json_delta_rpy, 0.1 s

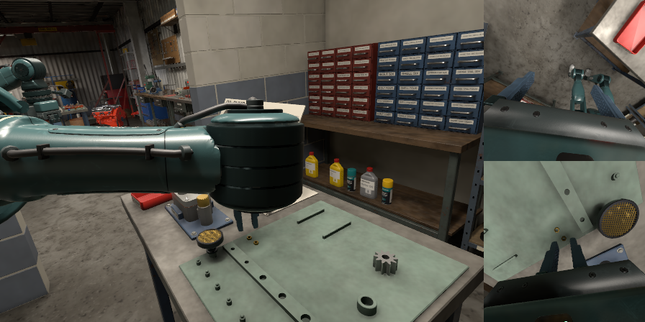R 440 -299 43, 0 1 -100, -74 68 0, 23. L 336 319 214, 0 0 -100, 0 -100 0, 110. Base. Camera 11 -631 376, 75 57 -33, 58 -81 -10

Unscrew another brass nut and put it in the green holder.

{"right": {"position": {"x": 4.2, "y": 13.0, "z": 9.0}, "rotation": {"roll": 0.1, "pitch": 0.0, "yaw": -11.7}}}
